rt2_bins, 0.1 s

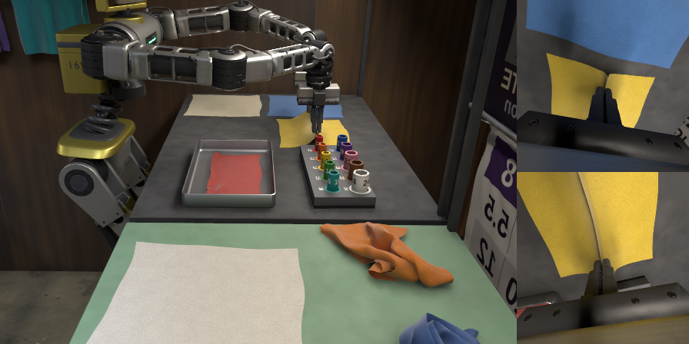R 573 -56 50, 2 0 -100, 100 4 2, 2. L 567 127 49, 1 0 -100, 100 3 1, 2. Base. Camera 464 -1349 507, -4 91 -42, 100 5 1

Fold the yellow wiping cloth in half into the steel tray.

0 128 128 141 128 126 128 247 128 128 142 128 128 128 249 128 128 128
